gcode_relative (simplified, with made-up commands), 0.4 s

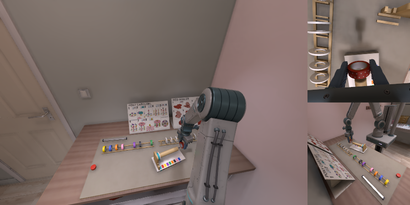R 457 -161 104, 0 0 -100, -98 -21 0, 43. Base. Camera 13 134 739, 85 -16 -50, -18 -98 0

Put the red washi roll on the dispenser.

G91 G1 X-5.4 Y25.9 Z-14.9 A0.0 B0.0 C0.0 S41.3
